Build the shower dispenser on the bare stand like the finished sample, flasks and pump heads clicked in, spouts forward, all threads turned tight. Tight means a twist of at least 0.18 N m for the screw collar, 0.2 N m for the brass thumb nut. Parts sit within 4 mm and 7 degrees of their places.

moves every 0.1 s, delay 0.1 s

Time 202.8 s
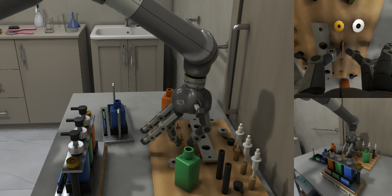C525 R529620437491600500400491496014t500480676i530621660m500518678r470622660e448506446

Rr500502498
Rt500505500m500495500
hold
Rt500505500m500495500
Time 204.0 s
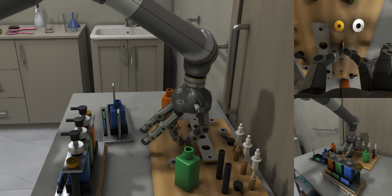C525 R529620437491600500400491496000t500488676i530618663m500510678r470621660e448506446

R500491500i500496503m500486494r500492506
R498478501500498500500i500499500r500492506
R496463502500495500500i500501499r500492505
R489453508500486501500i500501499r500492505
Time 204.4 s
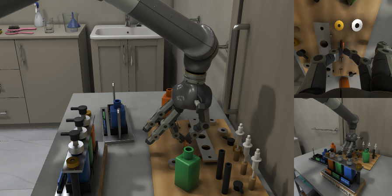C525 R529616437491600500401491495000t500488675i530607671m500510678r470612667e446503446

R480451516500473501500
R472458524499462501500r500493504
R466468528499455502500
R464481530498451502500
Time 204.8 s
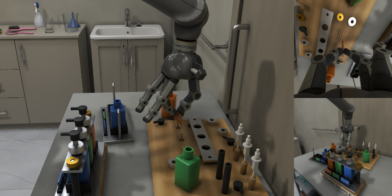C525 R521596443492600496409491459000t500488675i530604673m500510678r470604672e436487448

R464492530498450502500
R462498531498450502500i500504497r500498501
R463500530498451501500
R463500529498451501500
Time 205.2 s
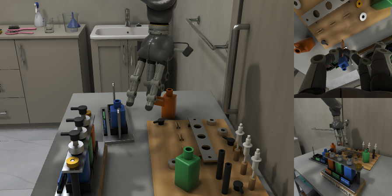C525 R505590456496599489463488408000t500488675i530603673m500510678r470600675e422474450

R463500529498451501500
R463500529499451500500
R463499529499452500500
R463500529499452500500
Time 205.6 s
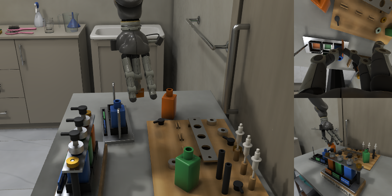C525 R489591469506599487537485408000t500488675i530601674m500510678r470599675e410464449

R463501529499451500500
R464508527499452499500
R465520527499453499500
R468532525500457500500
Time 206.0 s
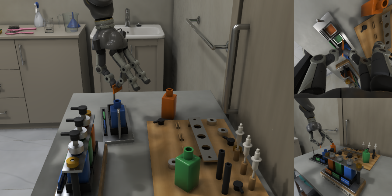C525 R473592482516599493589483458000t500488675i530601674m500510678r470599675e401458446

R474540520500465500500
R482538513501476500500
R490530507501487500500
R496520502501495500500
